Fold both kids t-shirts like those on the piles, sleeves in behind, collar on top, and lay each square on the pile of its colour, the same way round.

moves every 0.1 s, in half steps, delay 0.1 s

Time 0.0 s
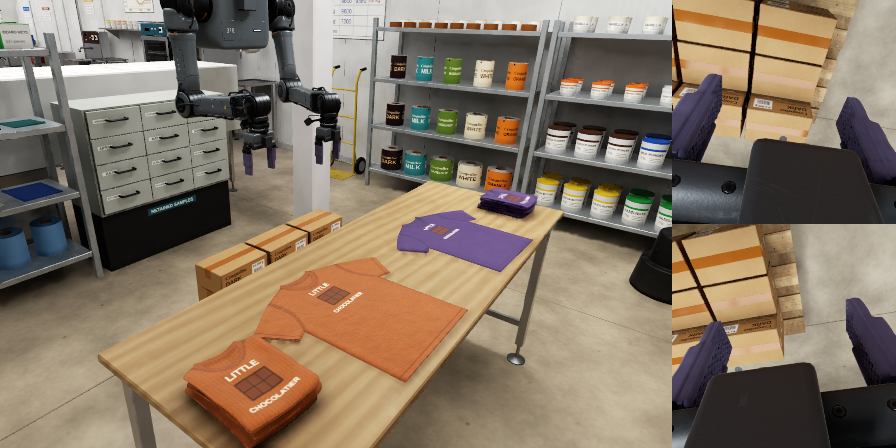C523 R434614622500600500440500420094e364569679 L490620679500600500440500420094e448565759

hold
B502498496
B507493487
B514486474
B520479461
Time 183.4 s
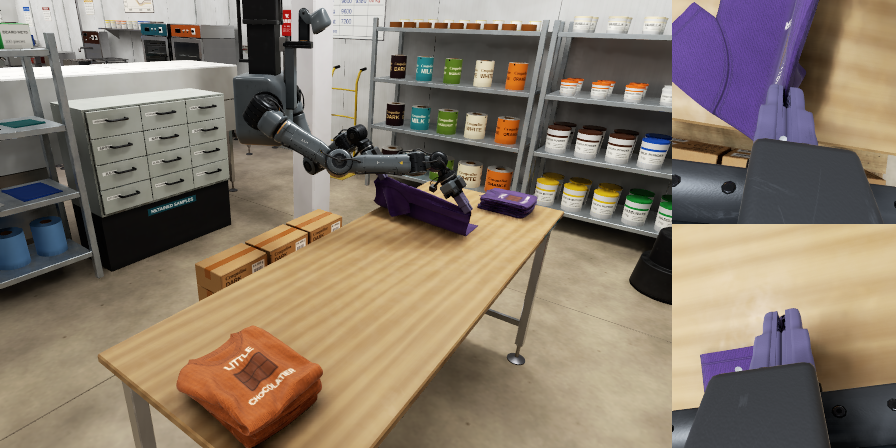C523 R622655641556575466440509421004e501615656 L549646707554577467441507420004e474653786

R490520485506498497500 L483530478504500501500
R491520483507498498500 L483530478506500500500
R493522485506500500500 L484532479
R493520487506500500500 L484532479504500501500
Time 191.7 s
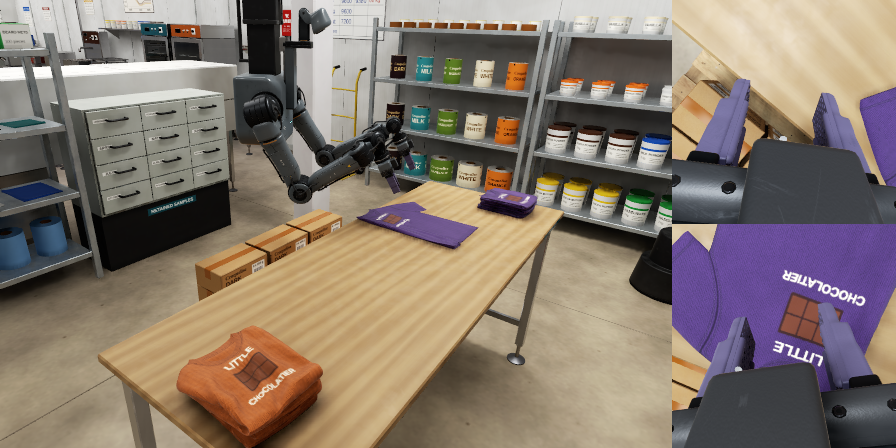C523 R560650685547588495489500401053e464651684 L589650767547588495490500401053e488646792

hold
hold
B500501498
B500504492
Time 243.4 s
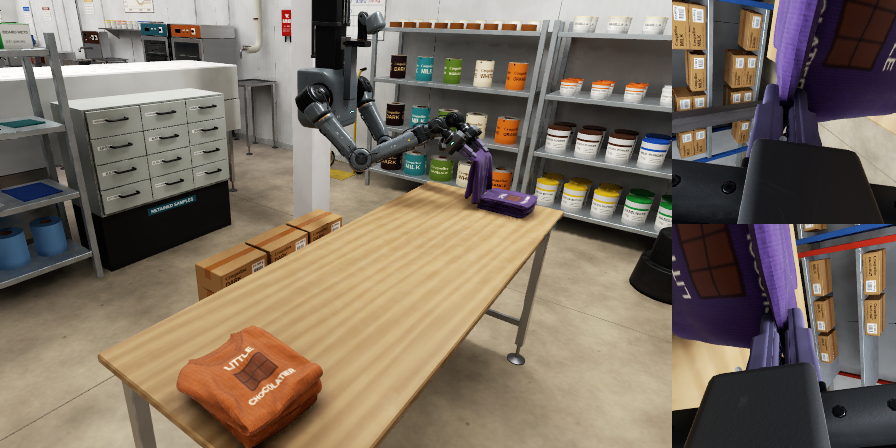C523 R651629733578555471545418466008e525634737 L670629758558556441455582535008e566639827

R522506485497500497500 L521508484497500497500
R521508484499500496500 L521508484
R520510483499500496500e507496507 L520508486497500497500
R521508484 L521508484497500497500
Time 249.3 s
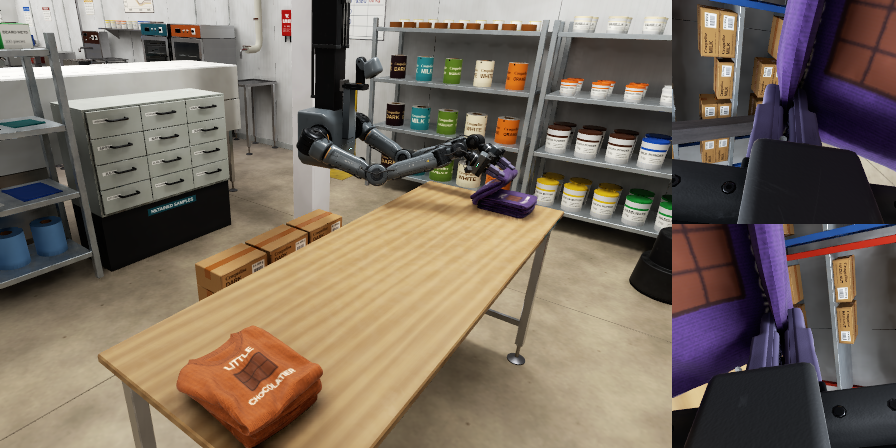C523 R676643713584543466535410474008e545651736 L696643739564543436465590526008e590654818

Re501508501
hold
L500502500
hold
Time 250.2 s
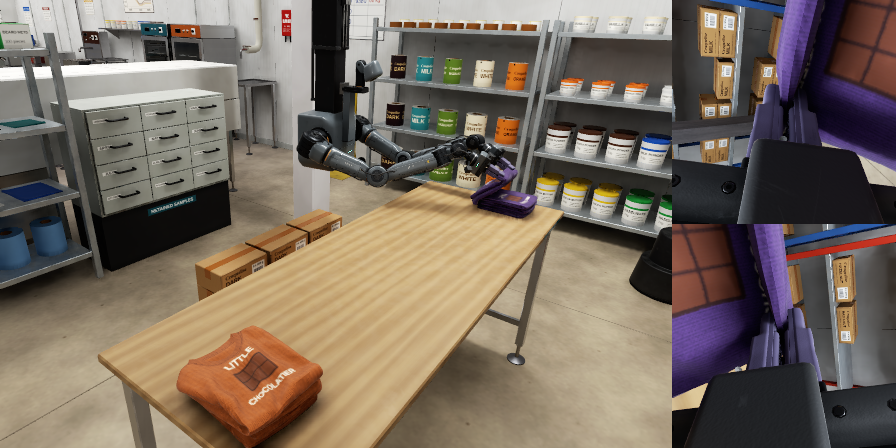C523 R676643713584542466535410474008e546652736 L696643739564543436465590526008e590655818

R513510493 L511510491499500499500
R513512490 L514512491
R513512490499500499500 L514514491500500497500
R513514490 L513512490
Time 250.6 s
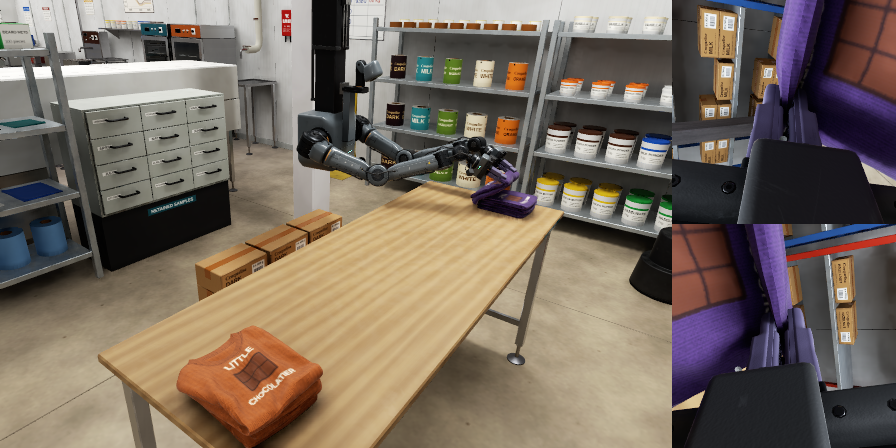C523 R679646711584542466534410474008e546651736 L698646737564543436466590526008e591653818

R513514490499500499500 L513512490499500499500
R513512490499500496500 L513512493497500497500
R514512491 L513512493
R511512491 L511512491
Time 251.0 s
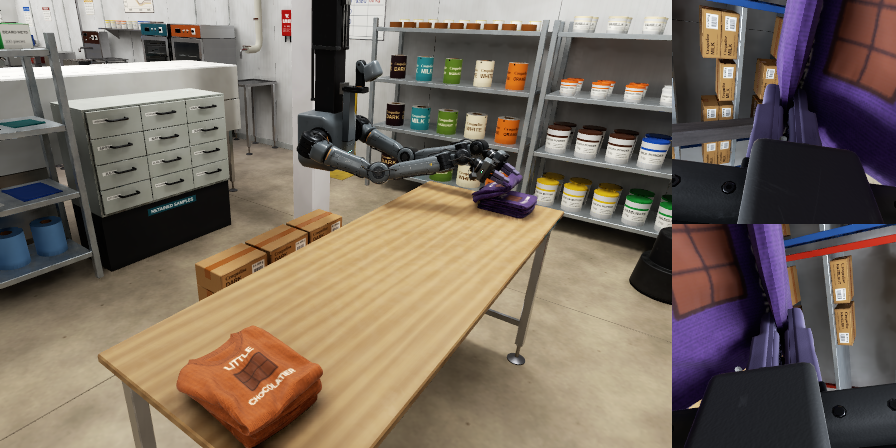C523 R682648709585540466532409475008e547649737 L701648735565541436467591525008e592651818

R513510490499500499500 L513510490499500499500
R513510490 L513510490
R514510491 L513510490
R513512493 L511510491499500499500
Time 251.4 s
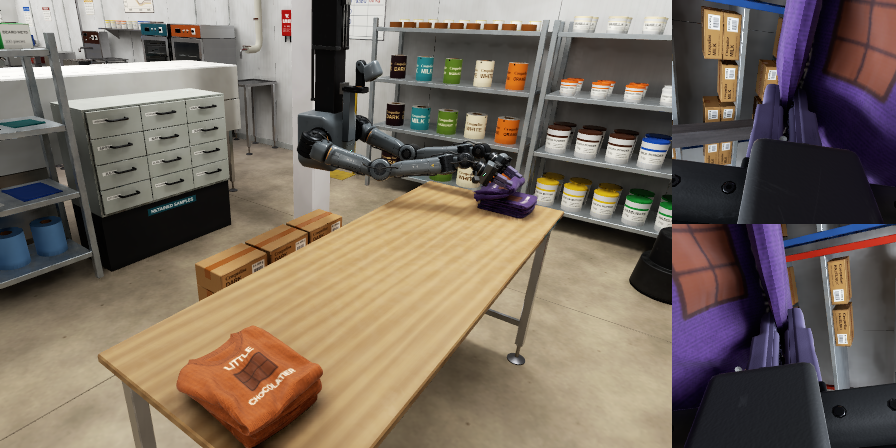C523 R684651707586539466532408476008e549645737 L703651733565540435468592524008e594646818

R511508491499500499500 L513510493
R508508491 L511508494
R508508494499500499500 L510506493499500499500
R508506494 L508506494
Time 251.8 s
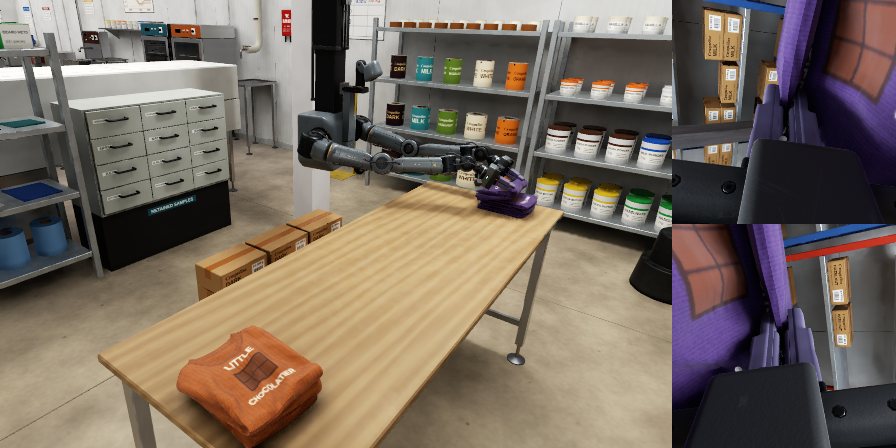C523 R687653705586538465531408476008e551638739 L706653731565539435469592524008e596639818

hold
hold
hold
hold
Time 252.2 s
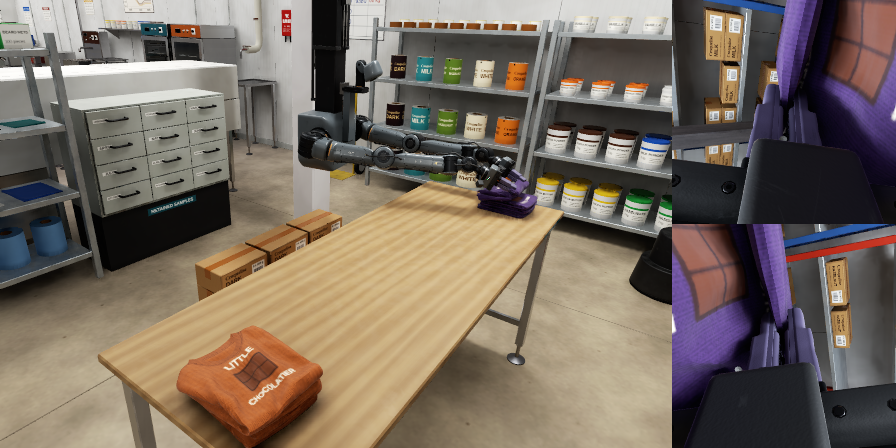C523 R688654705586537465531408476008e552633741 L707654730565538435469592523008e597634819

hold
hold
R501496499497500497504 L501496499500500497504
R501492499497500494517 L501492499497500494517
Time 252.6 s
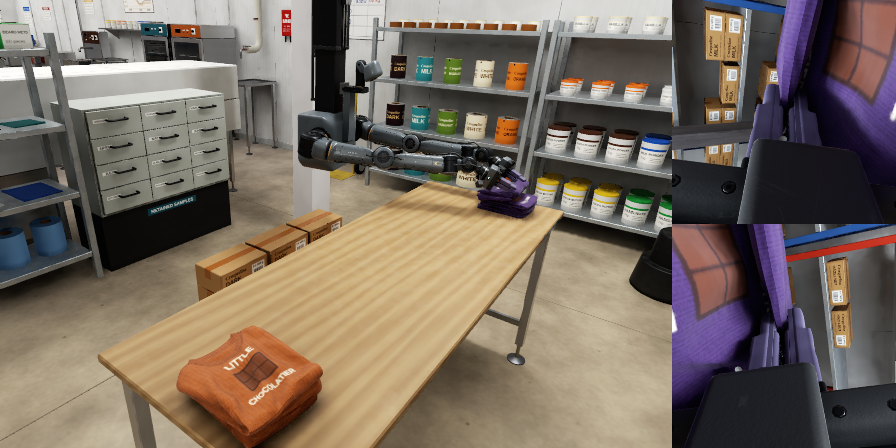C523 R688654705586537465530408477008e552633741 L707654730565538435469592523008e597634819

R501488499497500494500 L501488499496500496500
R503484497496500496529 L503486497496500496529
R506484497496500496500 L504482496496500493500
R504486499497500494531 L504486499497500494518
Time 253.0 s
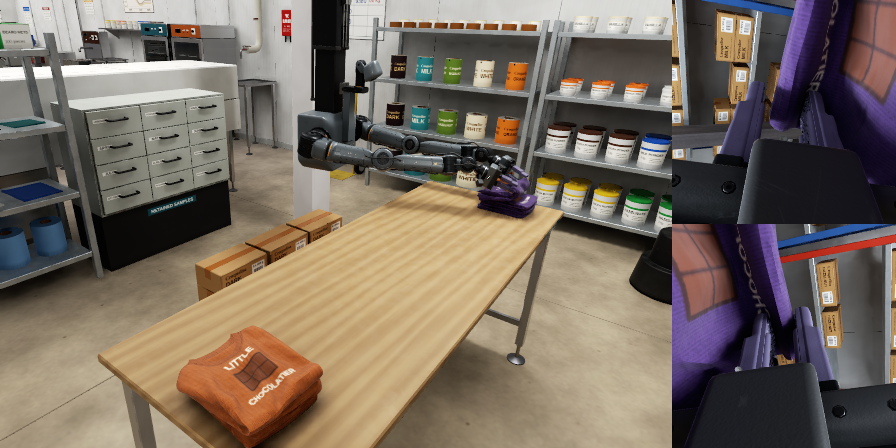C523 R688651704587533464527406479026e551634740 L707651730567534434473594521037e597635819

R501490499497500494500 L501492499496500496500
R499494499496500496503 L500492500496500496500
R500494500497500497500
hold
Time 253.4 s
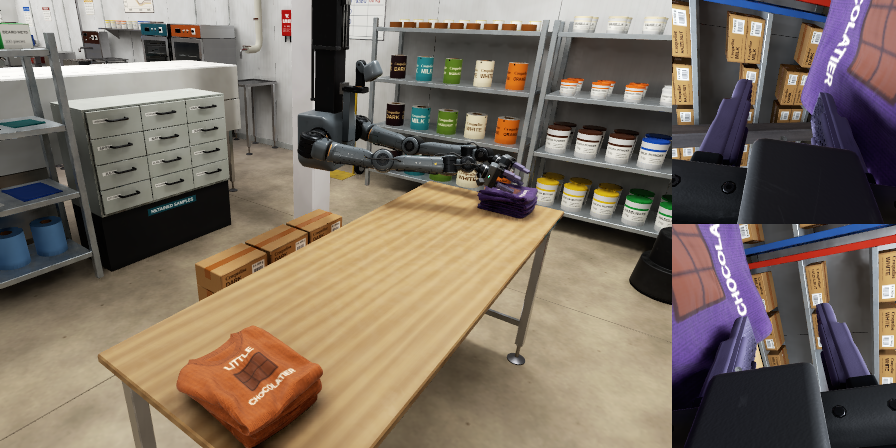C523 R689649704588529463524405482051e551636740 L708649729568530433476595518050e597637819

L501500499
L500498500500500500503
hold
hold
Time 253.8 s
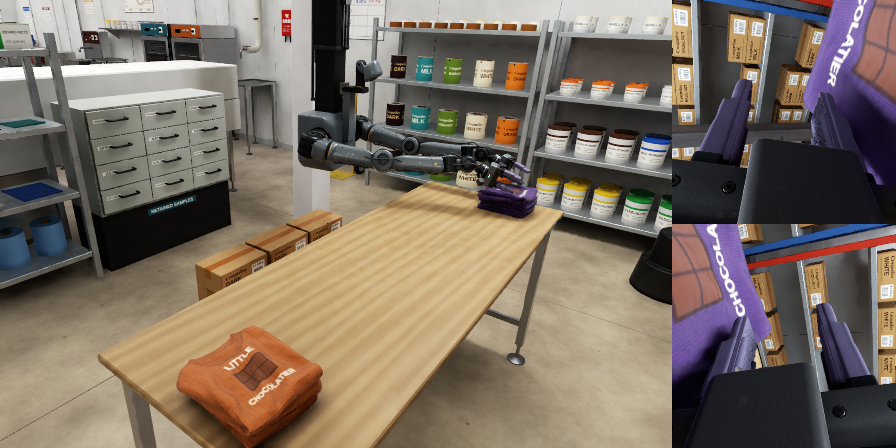C523 R689649704589529463523404482051e551636740 L708648729568530433476595518050e597637819

hold
L501500499
hold
hold
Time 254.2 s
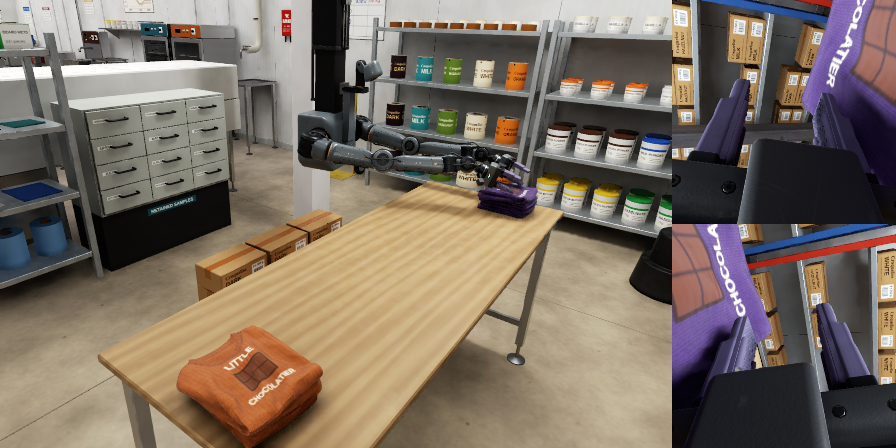C523 R689649704589529463523404482051e551636740 L708648729568530433476595518053e597636818

hold
R500498500 L500498500
R500490500 L500490500
R500480500e500482500 L500480500e497488497
R500470500e501468501 L500470500e497474497
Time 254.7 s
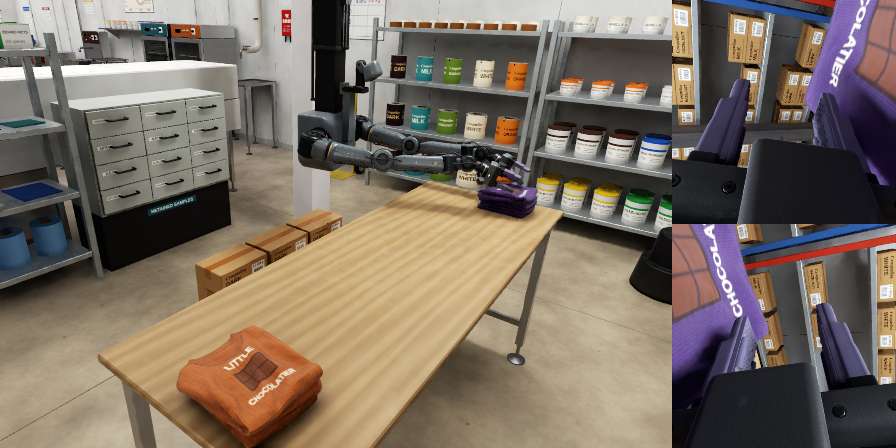C523 R689647704588529463524405482051e551635740 L708647729568530433476595518053e597636818

R501460501e500460500 L500460500e500464500
R500456500e500460500 L501456501e500462500
R499452499e500458500 L501452501e500458500
R500456500e500458500 L499454499e500458500
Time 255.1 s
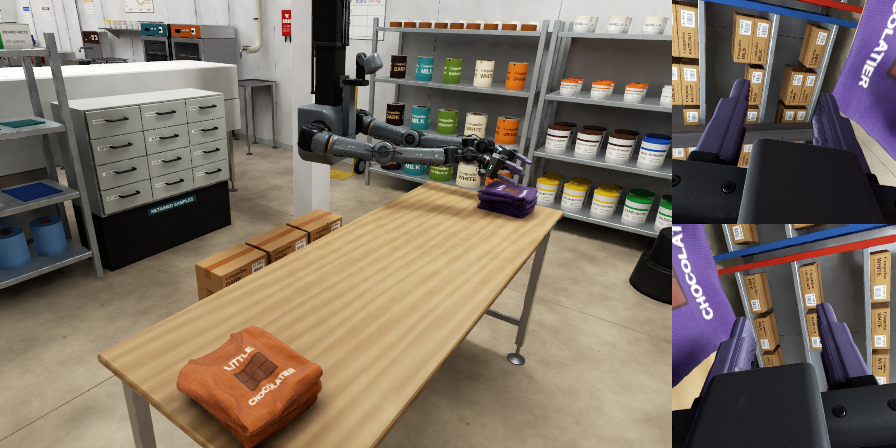C523 R689637704589529463523404482051e551627740 L708638729568530433476595518053e597629818

R500460500e500458500 L500458500e500460500
R500460500e500460500 L500462500e500460500
R500460500e500460500 L500460500e500460500
R500462500e500462500 L500462500e500462500
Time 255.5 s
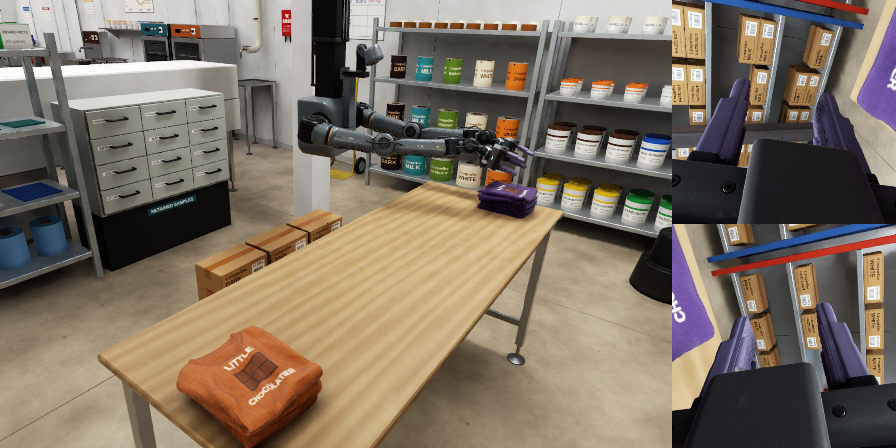C523 R689628704589529463523404482051e551618740 L708628729568530433476595518053e597619818

R500466500e500464500 L500464500e500462500
R500462500e500462500 L500462500e500462500
R500462500e500462500 L500462500e500462500
R500464500e500464500 L500464500e500464500
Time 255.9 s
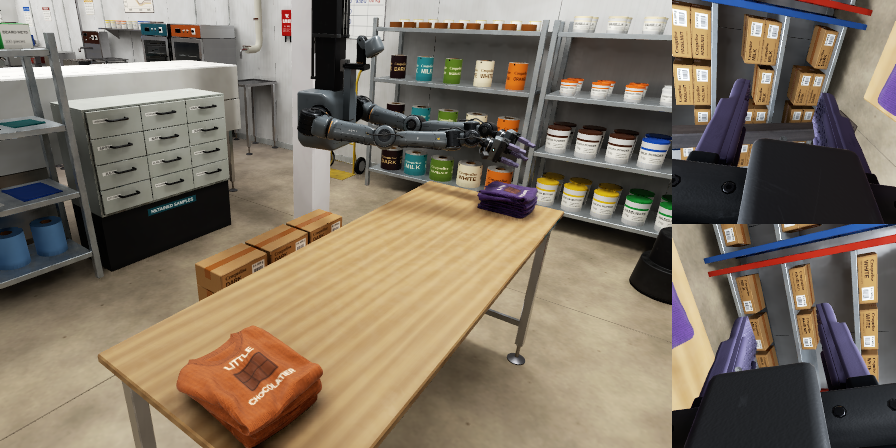C523 R689621704589529463523404482051e551609740 L708620729568530433476595518053e597611818

R500462500e500462500 L500462500e500462500
R500462500e500462500 L500464500e500462500
R500462500e500462500 L500462500e500462500
R500464500e500462500 L500462500e500462500
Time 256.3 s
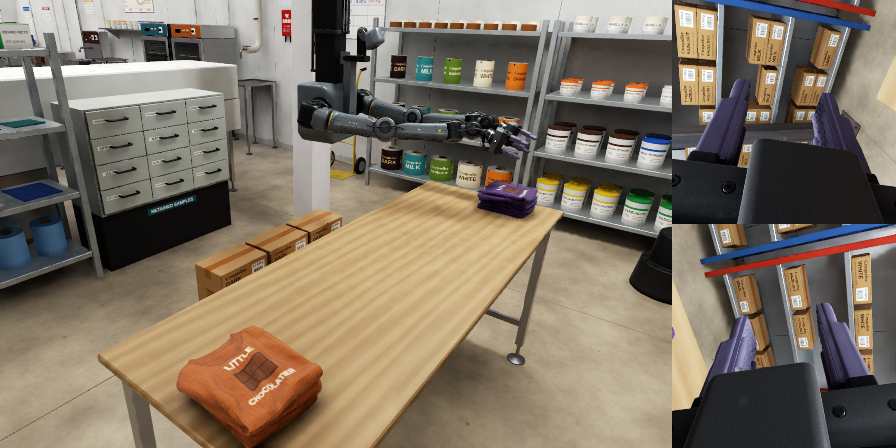C523 R689611704589529463523404482051e551601740 L708611729568530433476595518053e597602818

R500464500e500462500 L500464500e500462500
R500464500e500462500 L500464500e500462500
R500460500e500462500 L500460500e500462500
R500464500e500464500 L500464500e500464500
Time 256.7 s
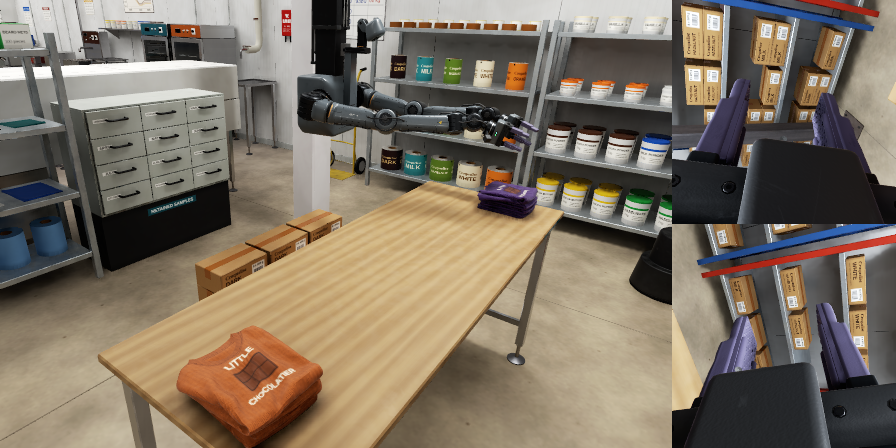C523 R689603704589529463523405482051e551592740 L708602729568530433476595518053e597593818

R500464500e500464500 L500464500e500464500
R500468500e500464500 L500468500e500464500
R500476500e500468500 L500476500e500468500
R500486500e500480500 L500486500e499478501
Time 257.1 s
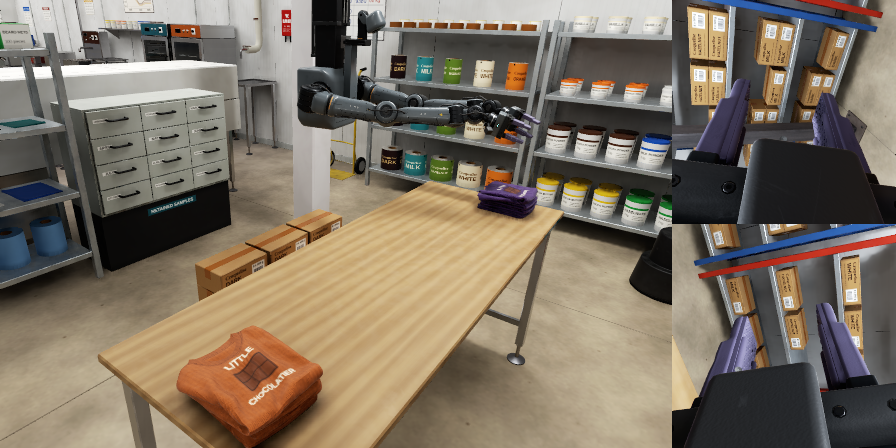C523 R689595704589529463523404482051e551584740 L708595729568530433476595518053e597585818

hold
hold
hold
hold
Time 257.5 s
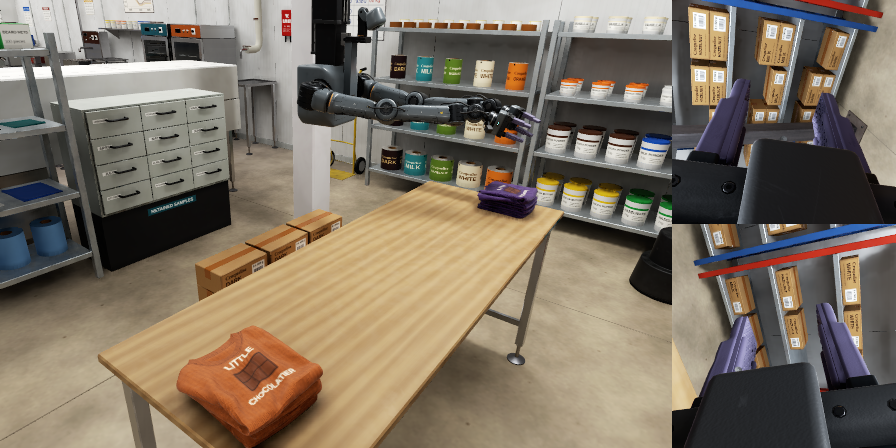C523 R689594704588529463524405482051e551582740 L708594729568530433476595518053e597583818

hold
R492504503510506501504 L494504506497494509503
R482510505518512504507 L486510512495486517504
R473514505520514505500 L480516514493484521500
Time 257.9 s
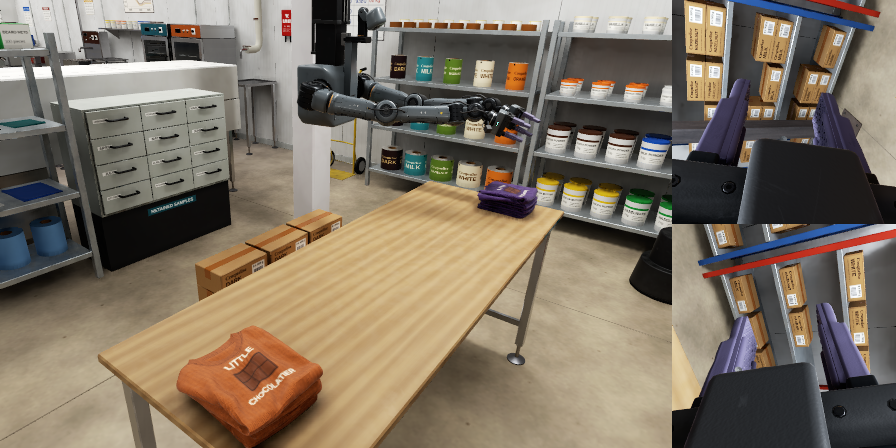C523 R688595704587531462523406476051e551583740 L707595730569532435471594516053e596585818

R472514506521514504509 L478514515493484521503
R473514508521514504500 L480512517495484520500
R472514509521514504505 L478514517495484520500
R469516509521514504500 L476516519493484521500
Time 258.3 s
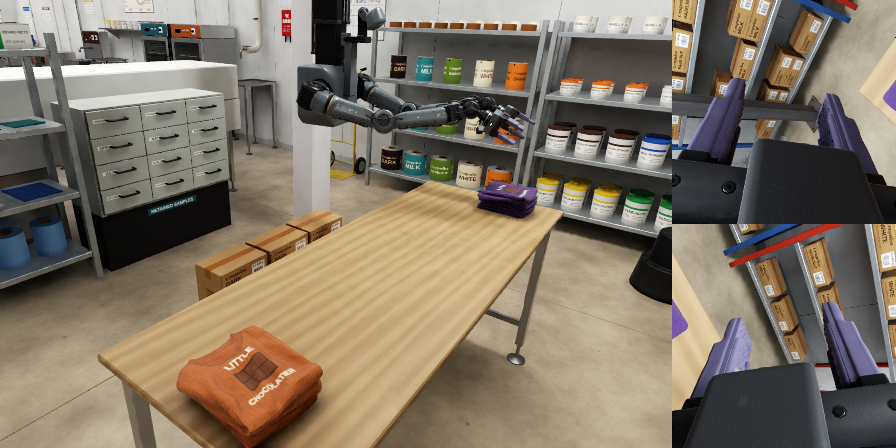C523 R681598706582541459523412459062e549592740 L703598734571540442455589507060e590595815

R468518510520514505503 L473518519493484521505
R466518512520514505500 L476518522495484520500
R466518512520512503503 L476518522495484520503
R465520510521512504500 L473520522493484521500
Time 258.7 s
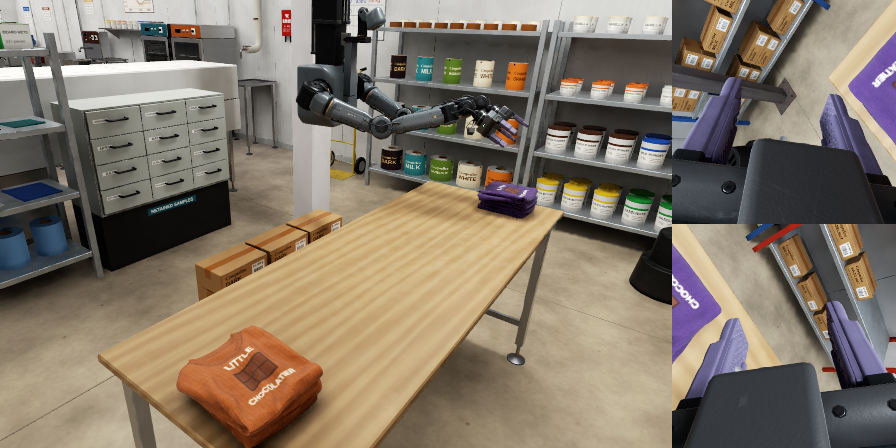C523 R674602708576550458520421443068e547599741 L697602739570549448441581496068e586601813

R463520509520514505500 L471520522493484521500e490524504
R463518512520514505500 L472520523495484520500
R463522512520514505505 L474522524495484520505
R462520511521514504500 L472522523493486521500
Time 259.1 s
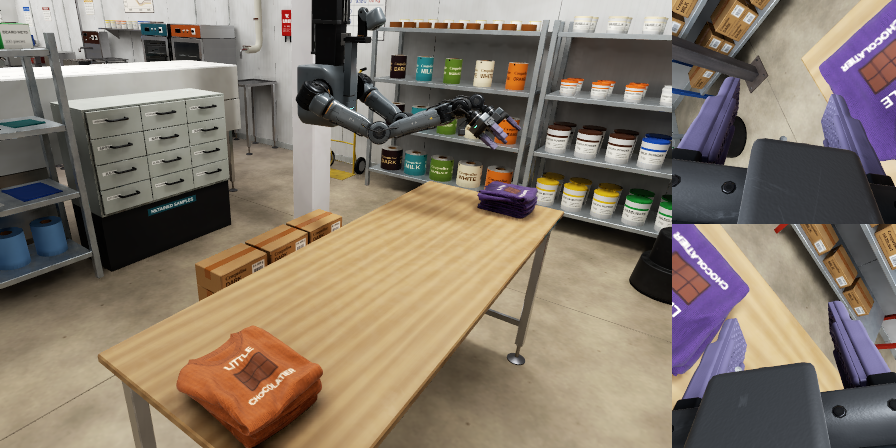C523 R666606711570559459516431429073e545605742 L691606744568558454430570485073e583607813

R462522511521514504503 L472522523493486521503
R462522511520514505500 L472520523495484520500
R462520511520514505500 L472520523496484521500
R462520511520514505500 L472520523496484521500
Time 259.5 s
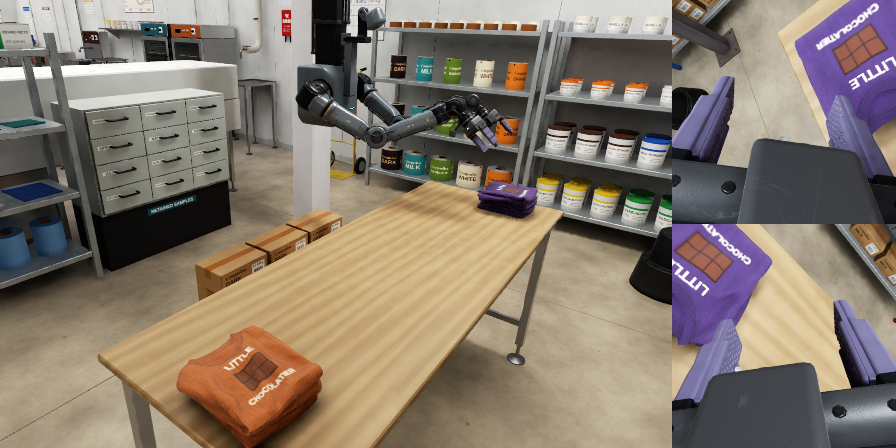C523 R657611714564567462510444418076e542610743 L684611749563566459422557473076e581610814

R463520509520514505505 L472520523493484521505
R465518510521514504500 L472520523493486521500
R465520510521514504500 L473520522495486520500
R465520510520512505500 L475518523495484520500
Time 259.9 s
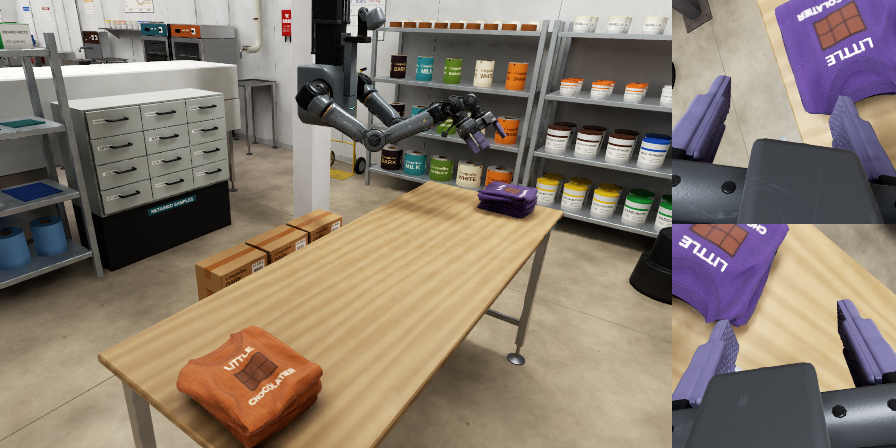C523 R649616716558575467502459409081e540614743 L678616754556574463418542461081e581613815

R466518509520512505505 L476518522495484523505
R468518508521514504500 L476518519495484523500
R469516509521514504503 L476516519493484521503
R472516509521514507500 L478516520495484520500
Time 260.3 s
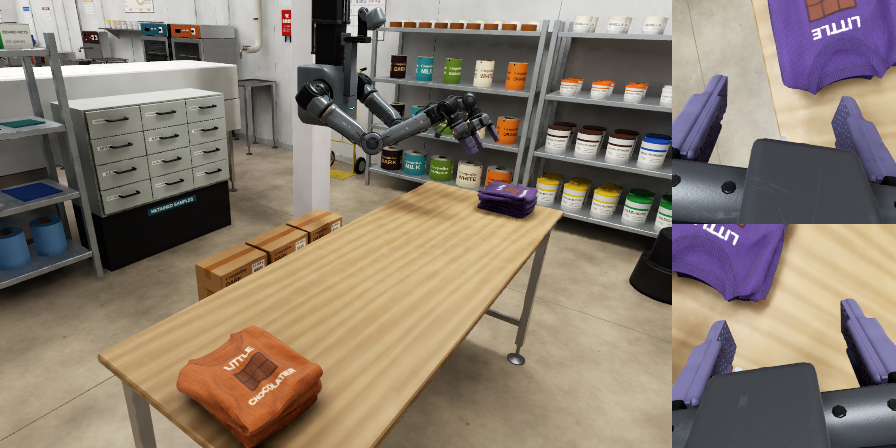C523 R641620718553581474493474404089e538617741 L672620759548581466418526449089e582614818

R473516508521514507500 L480516517495486520500
R475512506521514504500 L482514516493486521500
R476512507521512504505 L482512513493484521505
R477512506520512505500 L485512513496484521500
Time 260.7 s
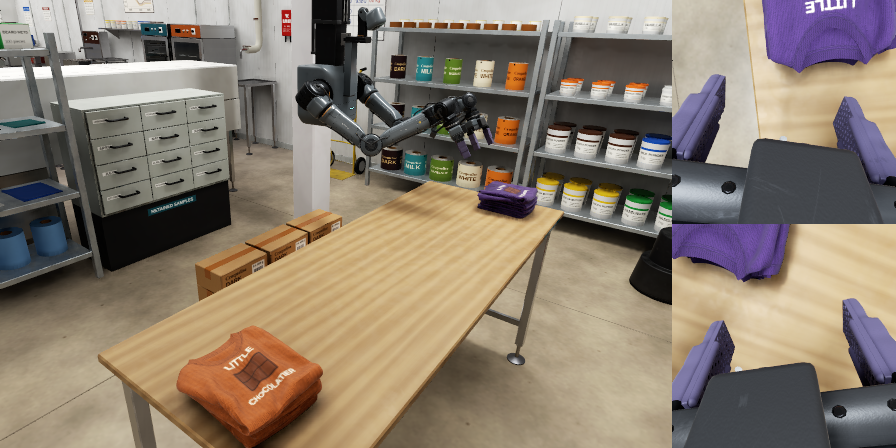C523 R635623720547586483484490402094e537618740 L668623763538586466422511439094e584615821

R482510505518512504500 L487510513495486520500
R492506503511508503500 L493504507496492513500
hold
R500498500
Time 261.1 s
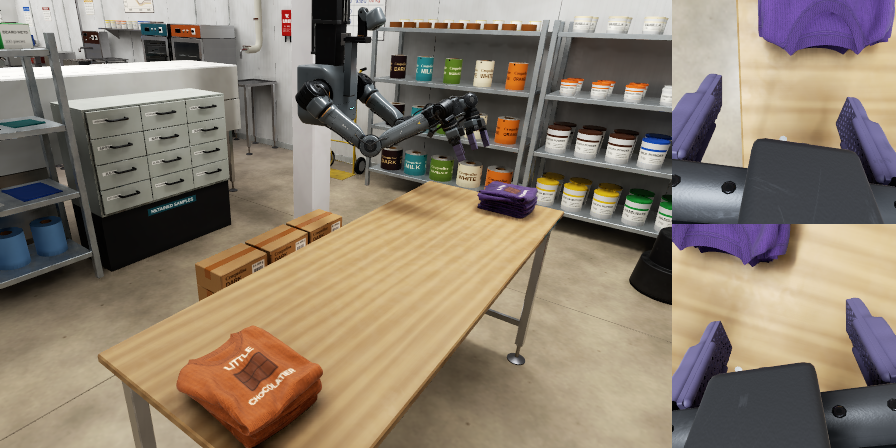C523 R632625721544589489477500403094e536619740 L665625765531589467427500432094e586614822

hold
hold
hold
hold
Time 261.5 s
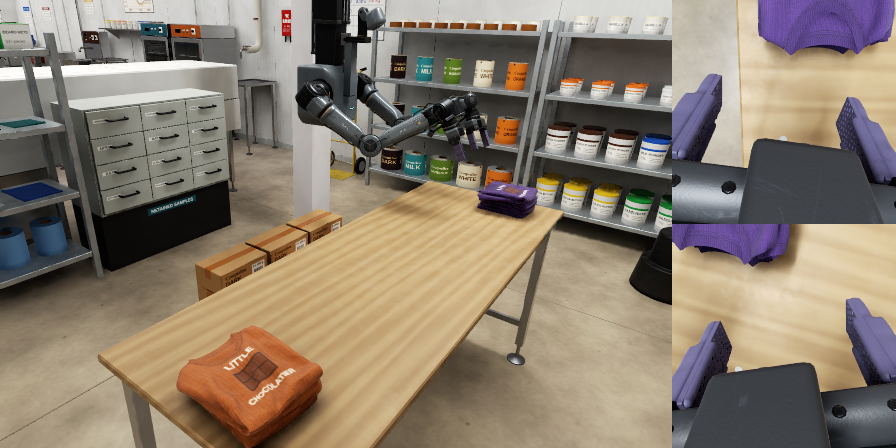C523 R632625721544589489477500403094e536619740 L666625765531589467427500432094e586614822

hold
hold
hold
hold
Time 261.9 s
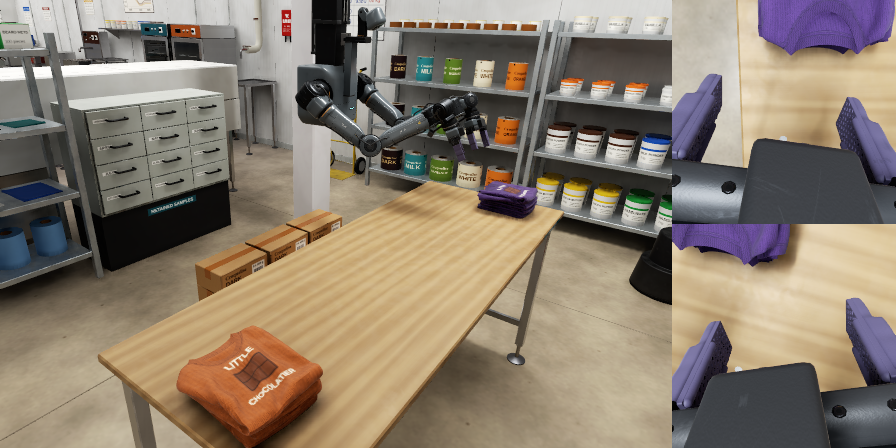C523 R632625721544589489477500403094e536619740 L666625765531589467427500432094e586614822

hold
hold
hold
hold
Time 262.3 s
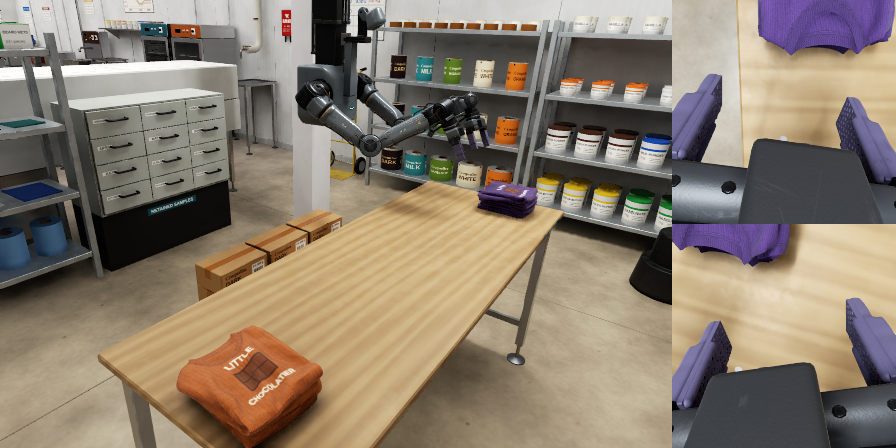C523 R632625721544589489477500403094e536619740 L666625765531589467427500432094e586614822

done
